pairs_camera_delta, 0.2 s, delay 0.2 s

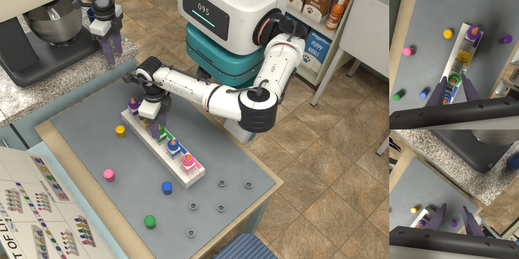R -277 -259 1204, -1 57 82, 33 -77 54, 48. L -113 -2 1106, 0 57 82, 33 -77 54, 44. Base. Camera 1019, 1 -57 -82

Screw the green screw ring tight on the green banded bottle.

R: position x=+0 y=+0 z=+0 | L: position x=+0 y=+0 z=-1 rotation rx=+0.3 ry=-20.0 rz=-28.0 | base forward=+0 left=+0 turn_left=+0.0
